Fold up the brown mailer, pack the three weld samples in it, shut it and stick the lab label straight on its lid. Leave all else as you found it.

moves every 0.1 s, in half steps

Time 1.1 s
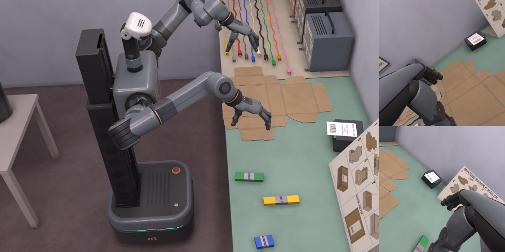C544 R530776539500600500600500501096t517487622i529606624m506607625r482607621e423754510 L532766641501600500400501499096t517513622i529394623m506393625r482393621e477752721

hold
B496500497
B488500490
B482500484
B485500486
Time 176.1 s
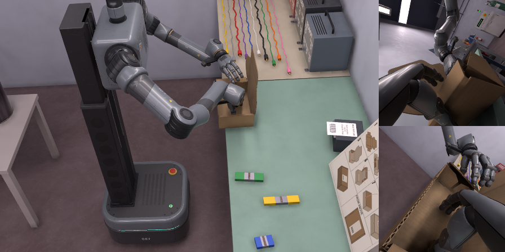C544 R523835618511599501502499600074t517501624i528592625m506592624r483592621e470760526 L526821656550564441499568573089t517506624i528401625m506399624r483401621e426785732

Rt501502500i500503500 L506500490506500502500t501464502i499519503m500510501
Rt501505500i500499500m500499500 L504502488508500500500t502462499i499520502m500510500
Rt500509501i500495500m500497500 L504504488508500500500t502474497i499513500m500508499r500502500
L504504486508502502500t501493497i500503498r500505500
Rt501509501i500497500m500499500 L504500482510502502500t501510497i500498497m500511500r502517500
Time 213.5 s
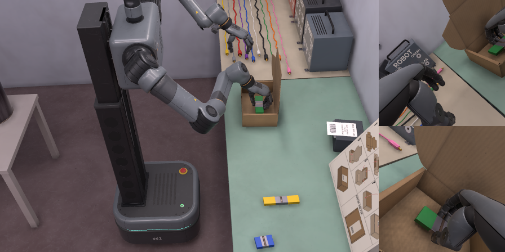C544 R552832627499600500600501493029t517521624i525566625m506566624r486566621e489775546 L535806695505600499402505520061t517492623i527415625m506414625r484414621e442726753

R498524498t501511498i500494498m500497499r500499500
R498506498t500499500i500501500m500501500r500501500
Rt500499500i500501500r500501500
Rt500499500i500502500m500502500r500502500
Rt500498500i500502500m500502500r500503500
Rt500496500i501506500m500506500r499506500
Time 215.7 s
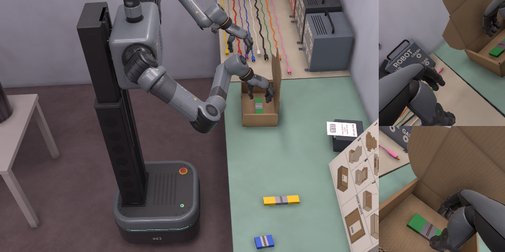C544 R551819626500600500600500493051t517513624i527580625m506581624r484581621e490772543 L535806696505600499402505520061t517492623i527415625m506414625r484414621e442726753

R496438454498514500500t500499500
R497466423500526500500
R498482405500532500500e471492448
R499488397500532500500e469490446
R499492395498534500500e467488447
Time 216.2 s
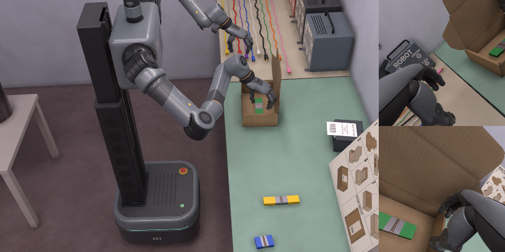C544 R550811603500600501595500468052t517512624i527581625m506581624r484581621e484769531 L535806695505600499402505520061t517492623i527415625m506414625r484414621e442726753

R499494397498534502500
R501494398500532502500
R503498396498532500500
R505502396498534500500
R507504397498534500500e470482467
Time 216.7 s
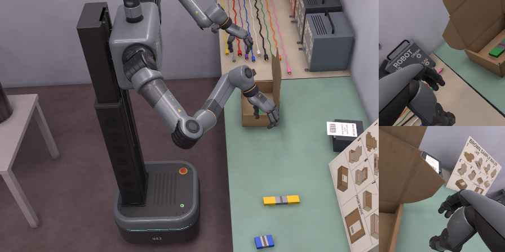C544 R551810578500600501582500443052t517512624i527581625m506581624r484581621e474766519 L535806696505600499402505520061t517492623i527415625m506414625r484414621e442726753

R509508397498534500500e472480468
R511508397500534500500e473482472
R511508397500532500500
R511508395498532500500
R511510395498534500500
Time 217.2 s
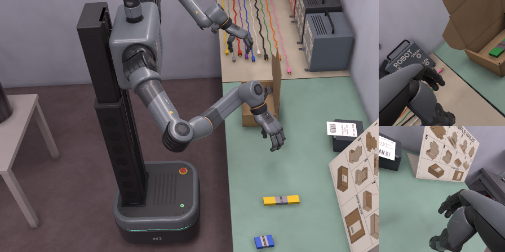C544 R554813546500600500558500418052t517512624i527581625m506581624r484581621e467762512 L535806696505600499402505520061t517492623i527415625m506414625r484414621e442726753

R511508397498534500500
R511508397500532500500e488486488
R511508395500532500500e492486489
R511508395498534500500e497490494
R511508395498534500500e502496500
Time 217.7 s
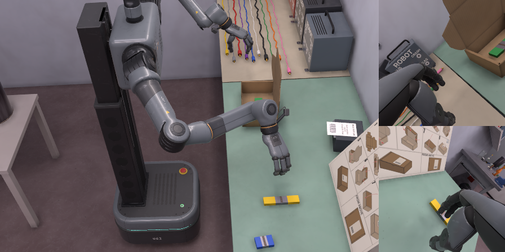C544 R557815518499600501529501404052t517512624i527581625m506581624r484581621e464759509 L535806695505600499402505520061t517492623i527415625m506414625r484414621e442726753

R511508395498532498500e504496501
R509510397498532498500e507498503
R507522412498528500500e513502508
R505536434500522500500
R504526465
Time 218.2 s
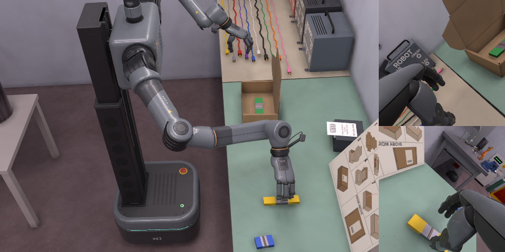C544 R559821495500600501505501400052t517512624i527581625m506581624r484581621e467760511 L535806695505600499402505520061t517492623i527415625m506414625r484414621e442726753

hold
R500500500498500500500
hold
hold
hold
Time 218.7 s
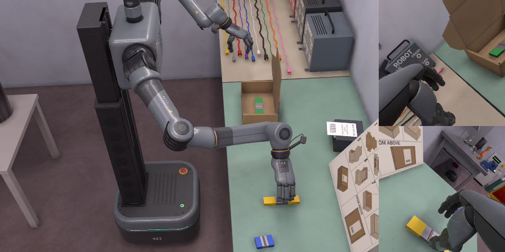C544 R559821494500600500504500400052t517512624i527581625m506581624r484581621e467760511 L535806696505600499402505520061t517492623i527415625m506414625r484414621e442726753

hold
R496532503500504500500
R495562505500506500500
R497564505500504500500
R498548500500502498500
